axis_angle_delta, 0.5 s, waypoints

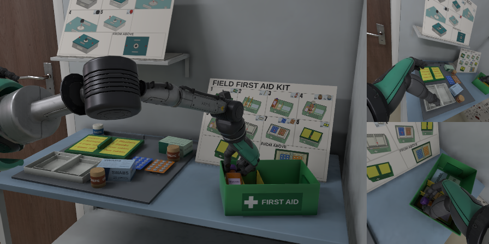R 354 -690 78, 29 38 -88, 29 -91 -30, 17, tips 14 31 123, 23 64 125, 6 62 125, -10 43 56, -22 42 51. L 439 34 289, -10 -83 -55, -98 17 -7, 96, tips 15 12 123, 21 -106 124, 4 -106 125, -13 -107 122, -28 -104 102. Base. Camera -598 -711 507, 94 16 -29, 16 -99 -1

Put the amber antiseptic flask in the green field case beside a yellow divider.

right position: -0.1 -0.1 0.2; rotation: -0.35 0.94 -0.03 0.1; gripper: 1.9; thumb: 0.0 -0.1 0.0; index: 0.0 0.1 0.0; middle: 0.0 0.1 0.0; ring: 0.0 0.0 0.0; little: 0.1 0.0 0.0
left position: 0.0 0.0 0.0
